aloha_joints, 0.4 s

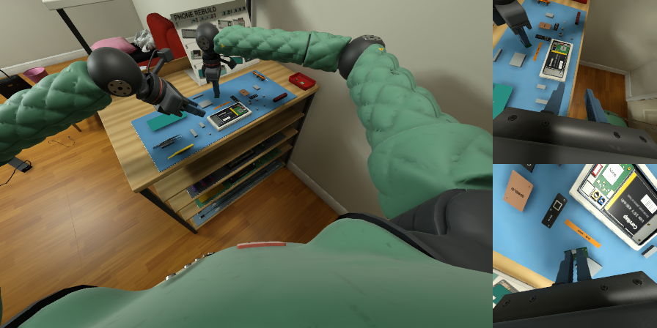R joints 86 30 -88 92 -94 90 -12, 834 -51 58, 0 0 -100, -96 27 0, 8. L joints 69 49 -64 137 74 -67 20, 580 31 175, 28 -61 -74, -91 -41 0, 38. Torso joints 580. Base. Camera 132 -16 506, 53 -13 -83, -24 -97 0
[1.211, 0.858, -1.113, 2.396, 1.289, -1.165, 0.349, 0.35, 1.496, 0.515, -1.531, 1.604, -1.648, 1.570, -0.214, 0.08, 0.580, 0.000, 0.000, 0.000]

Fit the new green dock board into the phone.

[1.211, 0.857, -1.113, 2.396, 1.290, -1.166, 0.349, 0.35, 1.497, 0.532, -1.536, 1.677, -1.646, 1.574, 0.312, 0.07, 0.580, 0.000, 0.000, 0.000]
